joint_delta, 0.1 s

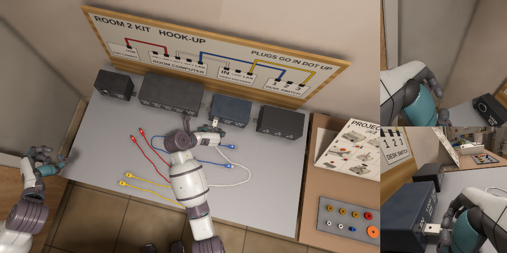R joints 27 9 -12 88 -40 -98 134, 701 -366 30, 56 -29 -78, -48 -88 -2, 0, tips 25 46 132, 29 67 135, 9 54 87. L joints 23 46 -24 137 5 -87 115, 601 237 279, 60 -40 -69, -55 -84 0, 14, tips 24 -34 134, 26 -82 136, 9 -55 93. Torso joints 556. Base. Camera 395 -221 1160, 28 -3 -96, -10 -100 0

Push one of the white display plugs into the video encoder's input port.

R504499500495500502500500t500509496i500491495m500500496 L500500500499500500500499t500500499i500500500m500500500 B500500500
